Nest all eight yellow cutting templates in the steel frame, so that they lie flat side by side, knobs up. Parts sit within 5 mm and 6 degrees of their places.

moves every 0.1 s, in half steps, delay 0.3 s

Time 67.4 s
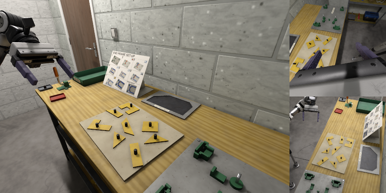C527 R430538358563565459459484410110e331564373

hold
R500496500
R500484500e500484500
R500466500e500466500
R500450500e500452500
R500442500e501446502
R500448500e502448499
R500452500e500452500
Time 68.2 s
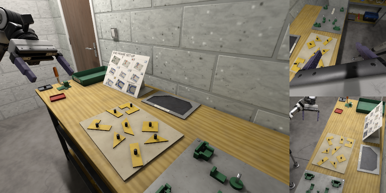C527 R430535358563565459459484410110e331560373

R500452500e500454500
R500452500e500452500
R500454500e500454500
R500460500e499458498
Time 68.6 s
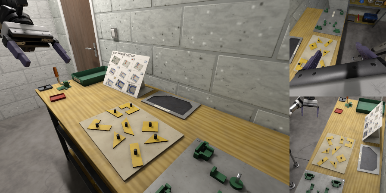C527 R430524358563565459459484410110e331550373

R500468500e498466497
hold
hold
hold
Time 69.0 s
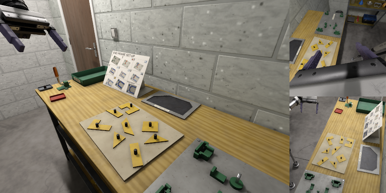C527 R430515358563565459459484410110e331541373

hold
hold
hold
B502497498
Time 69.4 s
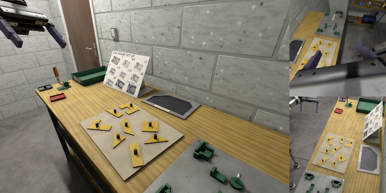C527 R430513358564565459459484410110e331539373

B506491494
B511484490
B515477486
B519471482
B522466479
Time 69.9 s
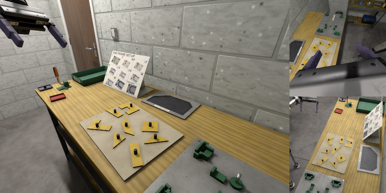C527 R432513358563565458458484411110e333538373

B524462476
B526458474
B528456472
B529454472
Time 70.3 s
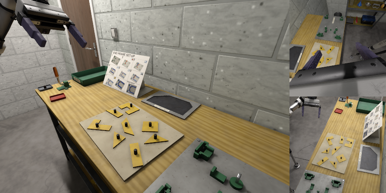C527 R450513355561565456454484413110e352538374

B529454471
B528455472
B527458473
B525461476
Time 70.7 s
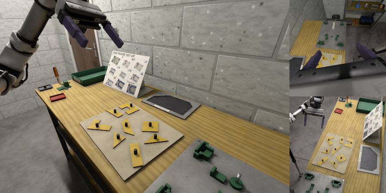C527 R479513347558565451448484416110e382538374

B522465478
B519470481
B516476484
B512482489
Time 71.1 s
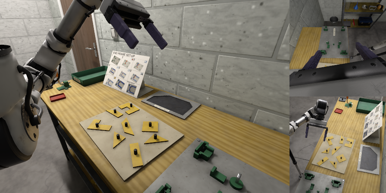C527 R506513338554565447441484421110e412538372

B507489493
hold
hold
hold
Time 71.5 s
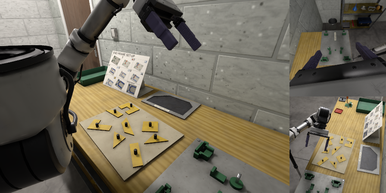C527 R523513331551566444438484423110e430538370

hold
hold
hold
hold
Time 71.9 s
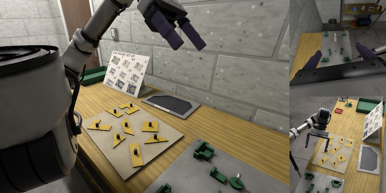C527 R524513330551565444438484424110e431538369

R491508517500500500460
R481520534500498500460
R466532561503492501460
R456542579505484504460
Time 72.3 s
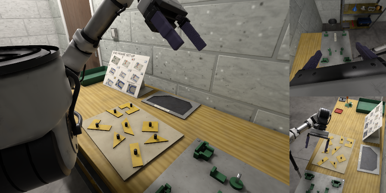C527 R524513330551565444438484424110e431538369

R450548592507476505460
R450552597510472506460
R448552600511468507469
R448552600510468508500
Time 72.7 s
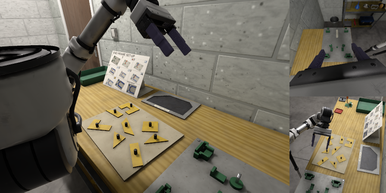C527 R518518341553567448442484420077e425545366

R448552600510468508500
R448552600511468510500e444500461
R448554600511466510500e441484458
R445552600509466511500e450490462
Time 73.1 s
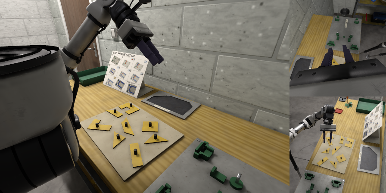C527 R509528358559571462458487410032e415551359

R445552600508468509500e470502473
R445552600508468509500
R445552600507466512500
R444550598507466512500
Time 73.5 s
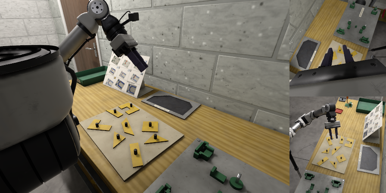C527 R499538378561577480479491403032e404551351

R445552600507468512500
R444552598504468511500
R445550595504470511500
R447546591504472511500
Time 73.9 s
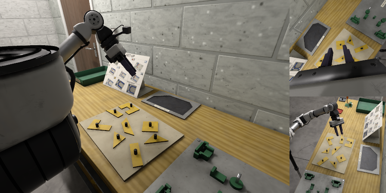C527 R487548397558581497502494400032e401552347

R454540580504480507500
R464534565503488505500
R474526547501494502500
R483516533501496502500
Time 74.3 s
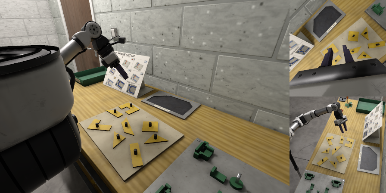C527 R475560419550586512526499403032e400552347

R491508517
hold
hold
R500500500
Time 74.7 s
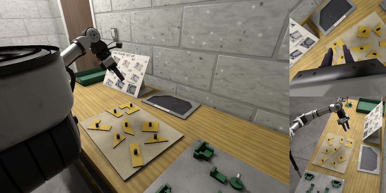C527 R469565429547587515531500405032e402552349

Re489474497
Re476444491
Re469416486
Re472412484
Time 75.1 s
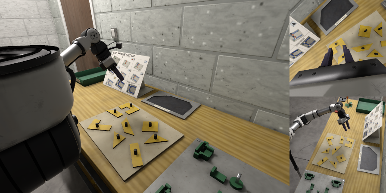C527 R468566430547587516532500405032e402551349

hold
Re487414486
R500502500e492400486
Re498392485
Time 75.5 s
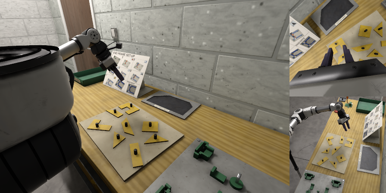C527 R468566430547587516532500405032e397538346

Re507414489
Re513416490
R500498500e518420492
R499498498e516442495
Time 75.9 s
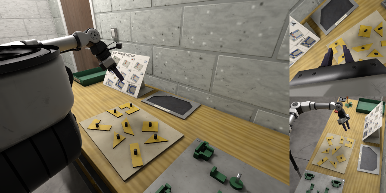C527 R468566430547587516532500405032e395521344

Re508474498
R498500501
hold
hold
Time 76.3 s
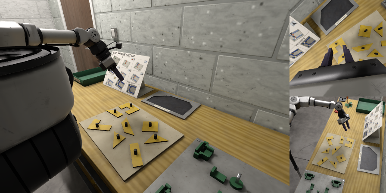C527 R468566430547587516532500405032e398505342

hold
R516500484
R532500467500496500500
R554500443500490500500e489486481
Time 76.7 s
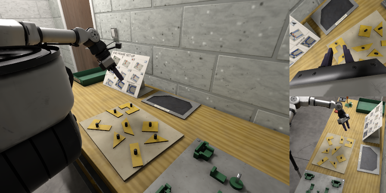C527 R468566430547587516532500405032e399505342

R570500429500482500500e485494479
R580500418500476500500e487496482
R583502416500474500500e494496490
R583510416500474500500e498506501
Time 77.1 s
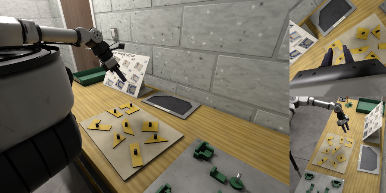C527 R472566426547587517533500406032e398503340

R580524418497474499500e502524515
R570550429497472499500e509530527
R558574441500472500500e523518535
R542596457500474500500
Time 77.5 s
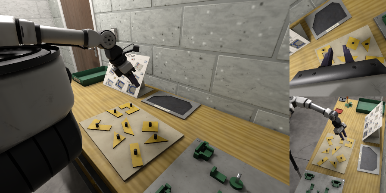C527 R490566408542587525550501413032e396502338

R527604470500476500500
R514598485499482498500
R507584491500490500500
R501562497
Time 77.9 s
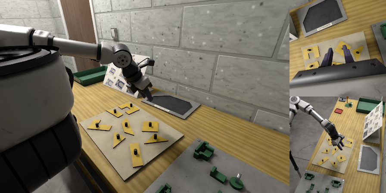C527 R502580396537587532565501424032e400506344

R499544498500498500500
R498522501
R500508500
hold
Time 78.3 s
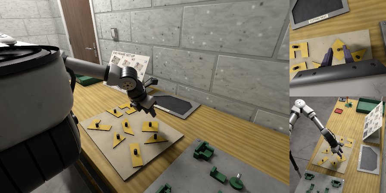C527 R504596394534587535571500430032e403516350

hold
R498514504
R496528505
R498542504498500501500
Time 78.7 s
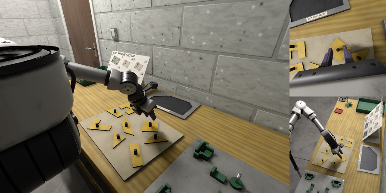C527 R504600394534587535571500430032e403518351

R499544503
R500540500
R500530500
R500516500
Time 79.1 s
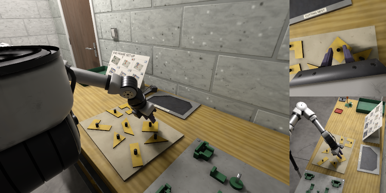C527 R504606394534588534572500430032e403521351

R500506500
hold
hold
hold
